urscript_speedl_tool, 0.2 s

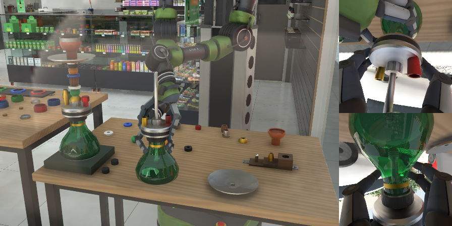R -45 475 1076, 20 47 -86, 97 0 23, 62, tips 0 -39 145, 12 45 146, -12 34 146. L -43 396 1072, -28 90 -34, 86 8 -50, 96, tips 0 57 146, 12 -56 147, -12 -56 146. Base. Camera 1277, 0 31 95, 100 0 0

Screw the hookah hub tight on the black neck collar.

speedl(in_tool([-0.001, 0.002, 0.000, 0.00, 0.00, 0.00]), a=5) # right
rq_move(160) # right
set_thumb([0.000, 0.000, 0.000]) # right
set_index([0.000, 0.000, 0.000]) # right
set_middle([0.000, 0.000, 0.000]) # right
speedl(in_tool([0.000, 0.004, 0.001, 0.81, 0.14, 1.63]), a=5) # left
rq_move(93) # left
set_thumb([0.000, -0.024, -0.005]) # left
set_index([0.000, 0.023, -0.001]) # left
set_middle([0.000, 0.018, 0.000]) # left
set_base([0.000, 0.000, 0.00])
